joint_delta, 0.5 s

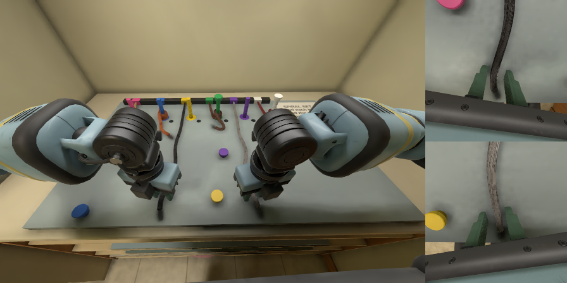R joints 122 37 -86 131 90 -93 83, 373 -118 830, 0 0 -100, 21 -98 0, 31. L joints 120 36 -84 128 -90 95 -103, 386 117 830, -1 0 -100, -25 -97 0, 29. Torso joints 295. Base. Head -3 47. Camera 227 -4 1195, 68 -4 -73, -5 -100 0

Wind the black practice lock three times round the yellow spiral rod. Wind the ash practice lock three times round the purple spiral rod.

R501500501500501499497469 L501500501500501500500471 B500500500 E500499
